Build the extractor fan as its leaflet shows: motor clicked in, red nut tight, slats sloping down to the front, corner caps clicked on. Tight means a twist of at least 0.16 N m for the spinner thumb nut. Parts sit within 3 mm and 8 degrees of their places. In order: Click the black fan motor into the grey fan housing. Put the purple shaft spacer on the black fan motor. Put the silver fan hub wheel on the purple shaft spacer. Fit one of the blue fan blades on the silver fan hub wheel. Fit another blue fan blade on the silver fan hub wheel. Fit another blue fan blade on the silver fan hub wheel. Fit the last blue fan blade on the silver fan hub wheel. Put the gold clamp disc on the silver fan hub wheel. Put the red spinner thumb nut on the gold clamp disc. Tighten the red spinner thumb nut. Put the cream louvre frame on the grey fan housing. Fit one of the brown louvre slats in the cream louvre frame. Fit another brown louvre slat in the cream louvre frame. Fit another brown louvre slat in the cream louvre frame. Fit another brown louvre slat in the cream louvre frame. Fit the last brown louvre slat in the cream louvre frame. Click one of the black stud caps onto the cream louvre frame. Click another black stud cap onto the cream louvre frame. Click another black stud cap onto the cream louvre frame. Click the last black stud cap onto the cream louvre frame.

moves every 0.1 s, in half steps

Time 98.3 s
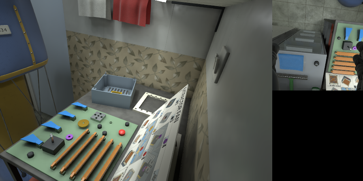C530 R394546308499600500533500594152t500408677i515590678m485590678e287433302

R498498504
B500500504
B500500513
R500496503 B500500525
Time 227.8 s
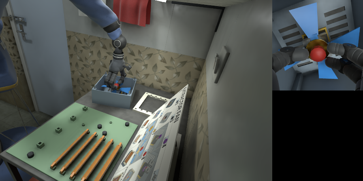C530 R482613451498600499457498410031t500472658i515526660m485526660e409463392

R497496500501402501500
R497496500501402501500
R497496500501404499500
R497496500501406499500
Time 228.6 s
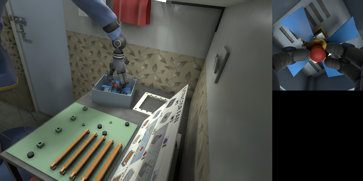C530 R482613451499600499568501427026t500475659i515523660m485523660e408460395

R497496503500510500500t500499500i500495500m500495500e513518488
Ri500495500m500495500e510510499
Rm500499500
R497496500t500501500i500500499
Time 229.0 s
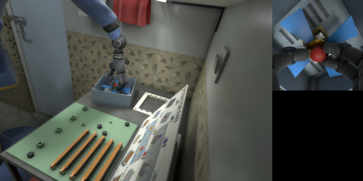C530 R482613451498600499565501424023t500474659i515519660m485520660e409462393

R497496500500504500500t500505498i500498498m500497498e509512495
R497496500499524499500t500508496i500495497m500494497e518536466
R497496500499548499500t500507497i500495498e522546454
R497496500500574500500t500506497
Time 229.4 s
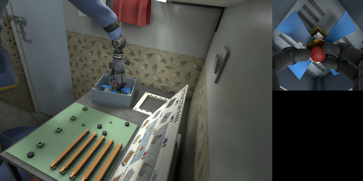C530 R482613451499600499549500413020t500476658i515518659m485519660e411467387

R497496500499590501500t500507497i500495498m500493497
R496496501497596500500t500508496i500494498
R496496501499598499500
R496496501499598499500t500510496i500492497m500491496
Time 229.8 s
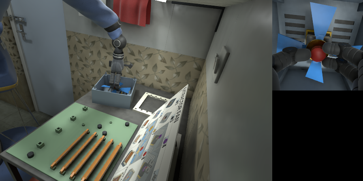C530 R482613451499600499480499402019t500477658i515518659m485519660e413474380

R496496501500598500500
R496496501500592500500
R496496501497586500500
R496496501497584500500e510516499
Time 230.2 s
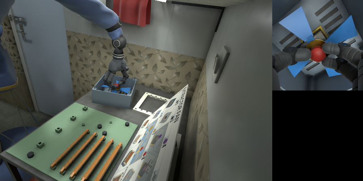C530 R482613450498600499420498440019t500477658i515518660m485519660e415480375

R496496501499590499500
R496496501500596500500
R497496503500596500500
R497496503499596499500
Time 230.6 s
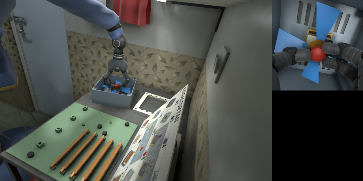C530 R482613450498600500400498507019t500477658i515517660m485519660e417485372

R497496503497596500500
R497496503500594500500
R497496503499594499500
R497496503499594499500
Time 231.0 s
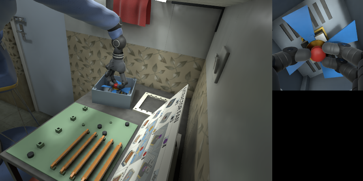C530 R482613450499600499431500572019t500477658i515517660m485519660e418491369

R498496504499592501500
R498496504499592501500
R500496503499592499500
R499496501499594499500
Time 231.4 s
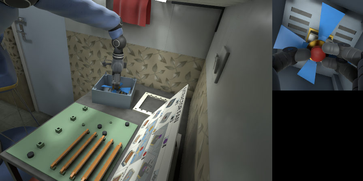C530 R481613450498600499496501600019t500477658i515517660m485519660e420495366

R499496501499592499500
R499496501500592500500
R499496501500592500500
R499496501497592500500
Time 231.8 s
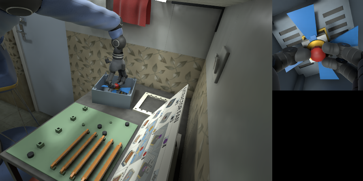C530 R481613451499600500562501578019t500477659i515517660m485519660e421500364

R499496501497592500500
R499496501500576500500e501496504
R499496501500558500500e495474513
R499496501500534500500e497476514
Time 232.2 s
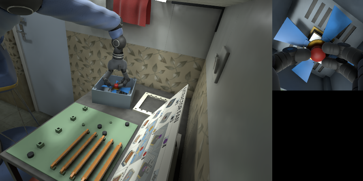C530 R481613451499600499595502530019t500477659i515517660m485519660e421498366

hold
hold
R499496499500498500500t500508496i500494497m500493497e500494506
R499496499500494500500t500503499i500498499m500497499e497482511
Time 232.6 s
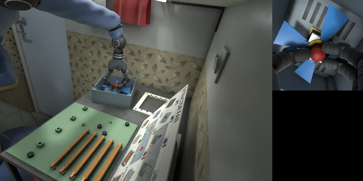C530 R481613451498600499597502525019t500476659i515517660m485519660e420495367

R499496501500490500500t500499500i500501500m500501500e497480514
R499498501500484500500t500498500i500502500m500502500e497482514
R497498500500466500500t500497500i500503500m500504500
R499496499500444500500t500496500i500504500m500505500
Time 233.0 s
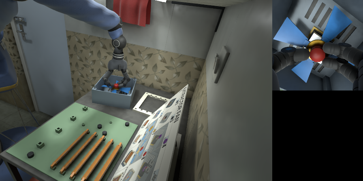C530 R482613451498600499592502540024t500474659i515519660m485520660e419490369

R497496500503424500500t500496500i500507500m500506500
R497496500503410500500t500498500m500504500
R497496500500406500500t500501500
R496496501500404500500
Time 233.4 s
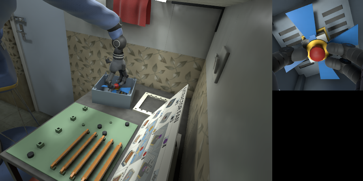C530 R482613451498600499549502587033t500471659i515525660m485526660e417486372

R496498501500406500500
R497496500501414499500e500492508
R497496500503414500500
R499496499501408501500
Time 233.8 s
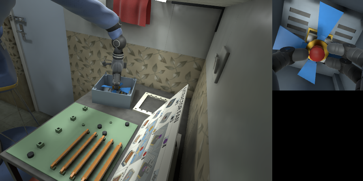C530 R482613451499600499490501599032t500472659i515526660m485526660e416481374

R499496501500404500500
R496496501501404499500
R496496501503404500500
R497496500500404500500
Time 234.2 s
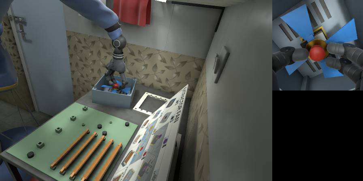C530 R482613451498600499420499560031t500472659i515526660m485526660e414475379

R497498500500404500500
R497496500503404500500
R497496500503404500500
R497496500501404499500e494472534
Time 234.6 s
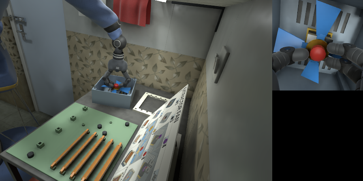C530 R482613451498600499400498498031t500472659i515526660m485526660e412469385

R497496500500404500500
R497494500500404500500
R497496500503404500500
R499496499503402500500
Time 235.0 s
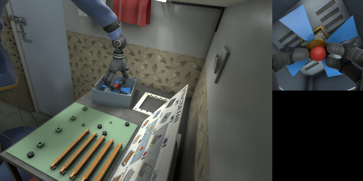C530 R482613451498600499434498424031t500472659i515526660m485526660e409462394

R497496500503402500500
R497496500501402499500
R497496500501400499500e493478548
R496496501501402501500
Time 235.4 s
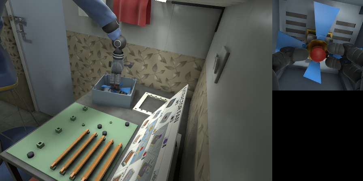C530 R482613451499600499505499400031t500472659i515526660m485526660e406455403

R497496500501404501500
R499496499501414499500e505502509
R497496500501430499500t500502500i500499500m500499500e515524464
R496498498500460500500t500506500i500495500m500495500e520534451
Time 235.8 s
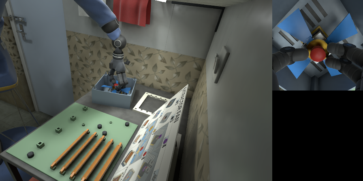C530 R482613451499600499561500421031t500472659i515526660m485526660e405454405

R497498497500494500500e518530461
R497496503500508500500t500500499i500495500m500495500e515522478
Rt500499499i500495500m500495500
Ri500495500m500495500
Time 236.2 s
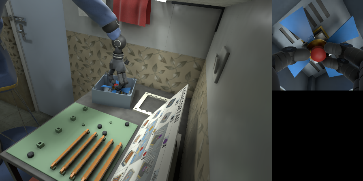C530 R482613451499600499567500426024t500475659i515520660m485521660e407458399

Rt500499500i500495500m500500499
Rt500502499i500499499m500498498
R497498500500514500500t500506498i500497498m500496498e515520481
R496498501500536500500t500510496i500494496m500492497
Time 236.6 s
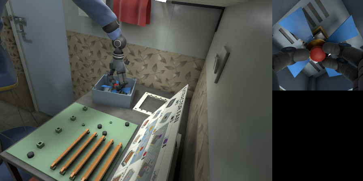C530 R482613451498600499563500423022t500475658i515519660m485519660e408459397

R497496500500562500500t500506498i500496498m500495498
R497496500499584499500t500506497i500495497m500494497
R497496500499594499500t500507497i500494497m500493497
R496496501499598499500t500508496i500493496
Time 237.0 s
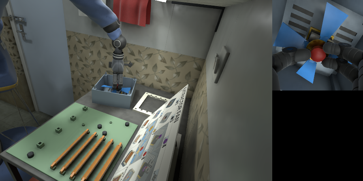C530 R482613451499600499509499400020t500476658i515519660m485519660e410465390

R496496501500598500500t500509496i500491496m500491497
R496496501500596500500
R496496501497596500500
R496496501497598500500
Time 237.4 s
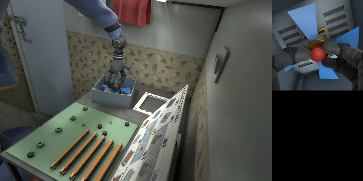C530 R482613450498600499439498421020t500476658i515518660m485519660e413471383

R497496503499598499500
R497496503499598499500
R497496503499596499500
R497496503499598499500
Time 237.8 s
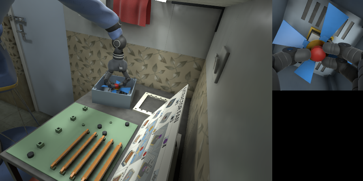C530 R482613450498600499401498485020t500476658i515518660m485519660e415478377

R497496503499598499500
R497496503499598499500
R497496503499596499500
R497496503499596499500
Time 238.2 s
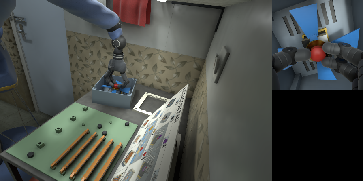C530 R482613450499600499418499557020t500476658i515518660m485519660e417485372

R497496503500594500500
R499496501500592500500
R499496501497592500500
R499496501497592500500
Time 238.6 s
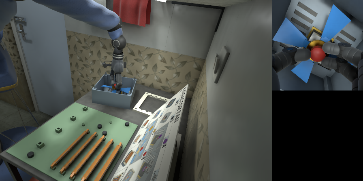C530 R481613451498600499476500597020t500476658i515518660m485519660e419491368

R500496503497592500500
R499496501499594499500
R499496501499594499500
R499496501499592501500
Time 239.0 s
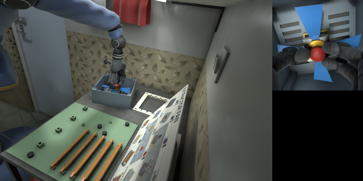C530 R481613451499600499546501589020t500476658i515518660m485518660e420496366

R499496501499594501500
R499496501499590499500
R499496501499576499500e501498504
R497496500500558500500e494470517
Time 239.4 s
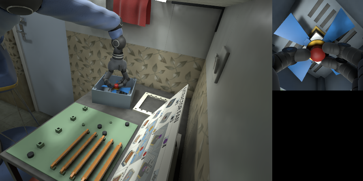C530 R482613451499600499591501541020t500476658i515518660m485518660e421498365

R497496500499534501500
hold
hold
R497496500500498500500t500507497i500495497m500494497
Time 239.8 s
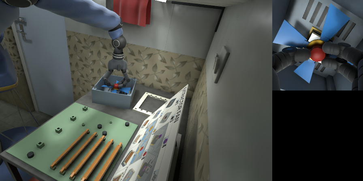C530 R482613451499600499596502527020t500476658i515518660m485518661e420494367

R497496500500496500500t500503499i500498499m500498499
R497496500501490501500t500499500i500501500m500501500
R497498500501484501500t500498500i500502500m500502500
R499498501500466500500t500497500i500503500m500503500
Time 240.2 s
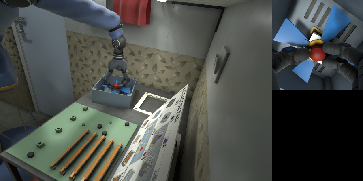C530 R482613451498600499594502534023t500474659i515519661m485519661e420494367

R499498501500446500500t500496500i500504500m500505500
R497496500500426500500t500495500i500507500m500506500
R497496500503412500500t500497500i500505500
R497496500503404500500t500501500e493476515
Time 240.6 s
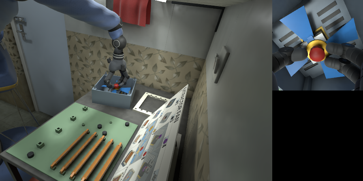C530 R482613451498600499563502577033t500470659i515525661m485525661e419490369

R497496500500402500500
R496496501500404500500
R497496500503404500500
R499496499503404500500t500501500m500500499
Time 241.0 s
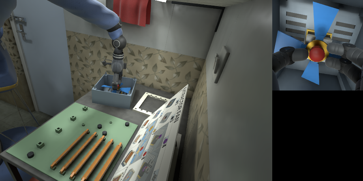C530 R482613451498600499493501600032t500472659i515526661m485526661e417483373

R497496500501404499500
R496496501500404500500
R496496501500404500500
R499496501501404499500
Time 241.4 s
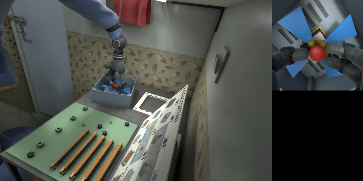C530 R482613451498600499427500569031t500473659i515526661m485526660e415477378

R499496499503404500500
R497496500501404501500
R497498500500404500500
R496498501501404499500e492472532
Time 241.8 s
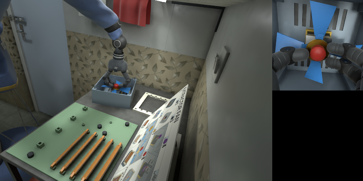C530 R482613451498600499400498501031t500473659i515526661m485526660e412471384

R496496501503404500500
R497494500503404500500
R499496499501404499500
R499496499501404499500
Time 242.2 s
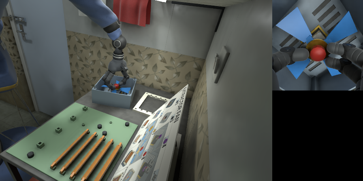C530 R482613451498600499426498433031t500473659i515526661m485526660e410464391

R497496500500404500500
R496496501501404501500
R497496500503402500500
R497496500503400500500e495478544
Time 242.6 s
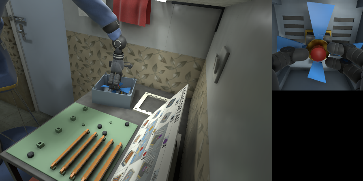C530 R482613451498600499492499400031t500473659i515526661m485526660e407458400

R497496500501400499500
R497496500501402499500
R497496500501416501500e509508497
R497496500501438501500t500504500i500495499m500496500e519530457
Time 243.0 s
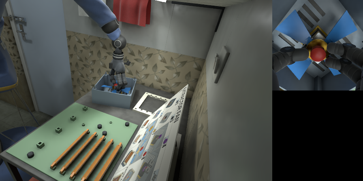C530 R482613451498600499560500420031t500473659i515526661m485526660e405454406

Rt500505500i500494499m500495500e520534451
R497498500500502500500e516528465
R497496503499510499500t500499500i500495500m500495500
R499496501t500498500i500495500m500495500
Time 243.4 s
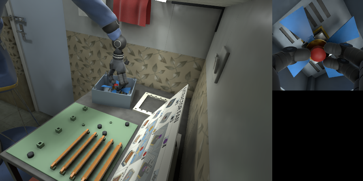C530 R482613451498600499567501426023t500476659i515520660m485521660e407458398

Ri500495500
Rt500503498i500500499m500499499
R496496501500504500500t500507497i500497498m500497498
R496496501500522500500t500510496i500495497m500494497e515524475
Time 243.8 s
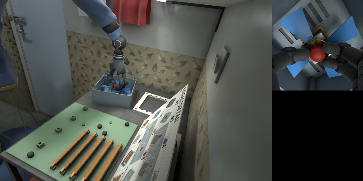C530 R482613451498600499566500425022t500474658i515518660m485519660e407458398

R497496500500546500500t500506498i500496498m500496498
R497496500499570499500i500495498m500495498
R497496500499588499500t500507497i500494497m500494497
R497496500499596499500t500508496m500493496
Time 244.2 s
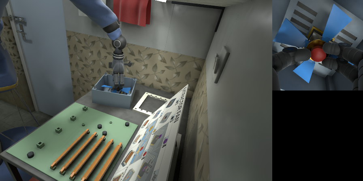C530 R482613451499600499530500405020t500476658i515518660m485519660e410464390

R497496500499598499500
R496496501499598501500t500510496i500492496m500491496
R496496501500598500500
R496496501499598499500
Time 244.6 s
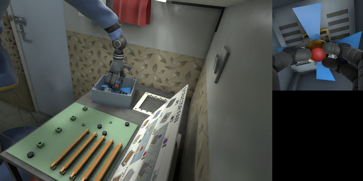C530 R482613451498600500448499415019t500477658i515518660m485519660e412471382

R496496501497596500500
R496496501497598500500
R496496501499598499500
R496496501499596499500
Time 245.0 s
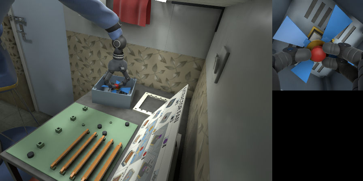C530 R482613450499600499404498473019t500477658i515518660m485519660e415478377

R496496501500598500500
R497496503500598500500
R497496503497598500500
R497496503497596500500
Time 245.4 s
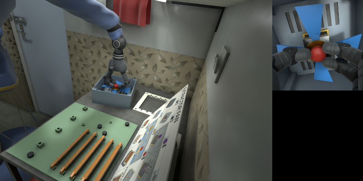C530 R482613450498600500408499538019t500477658i515518660m485519660e417485372

R497496503499594499500
R497496503499594499500
R497496503499594501500
R497496503499592501500
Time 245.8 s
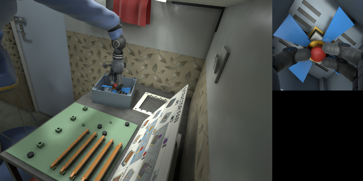C530 R481613450498600499465500594019t500477658i515518660m485519660e419491369

R498496504499592499500
R499496501499592499500
R499496501500594500500
R500496503499594501500
